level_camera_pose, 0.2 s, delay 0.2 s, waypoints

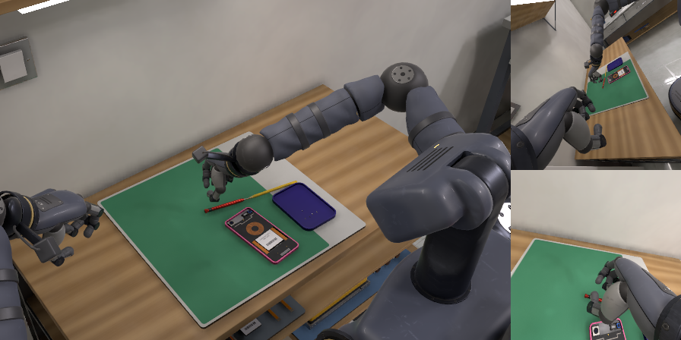R -83 931 979, -28 96 -9, -30 0 96, 7, tips 17 31 106, 18 63 108, 6 44 74, -10 41 66, -22 39 60. L -261 730 641, 5 99 14, -55 14 -82, 14, tips 17 -26 107, 17 -68 108, 6 -43 74, -10 -40 66, -21 -39 59. Base. Camera 1796, 2 66 75, 100 -2 0
R479733495472596491470500596007t500500500i500500500m500500500r500500500l500500500 L435682410505599514445514418014t500500500i500500500m500500500r500500500l500500500 B500500500

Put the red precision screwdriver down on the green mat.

R483734497471595491470500596008i500500501r500500499 L435682410505599514445514418015i500501500l500501500
